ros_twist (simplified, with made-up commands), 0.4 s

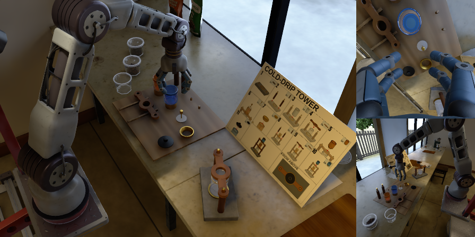R 820 158 173, 0 0 -100, 87 -49 0, 53, tips 18 -34 146, 18 35 146, -18 34 146, -18 -35 146. Base. Camera 279 -761 1089, 36 60 -71, 85 -52 0

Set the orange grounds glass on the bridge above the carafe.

twist: {linear: {x: 0.034, y: 0.225, z: -0.039}, angular: {x: -0.01, y: 0.00, z: 0.00}}
gripper: {position: 0.054}
thumb: {thumb_x: 0.000, thumb_y: 0.000, thumb_z: 0.000}
index: {index_x: 0.000, index_y: 0.000, index_z: 0.000}
middle: {middle_x: 0.000, middle_y: 0.000, middle_z: 0.000}
ring: {ring_x: 0.000, ring_y: 0.000, ring_z: 0.000}
cmd_vel: {linear: {x: 0.000, y: 0.000}, angular: {z: 0.000}}
